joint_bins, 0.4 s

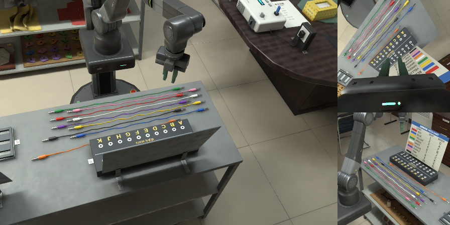R joints -17 38 43 0 99 56, 643 114 382, 0 0 -100, 63 78 0, 22. Torso joints 451. Base. Camera 1375 -250 1232, -54 29 -79, 33 94 12

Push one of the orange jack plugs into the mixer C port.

128 128 132 128 124 128 52 98 128 128 128
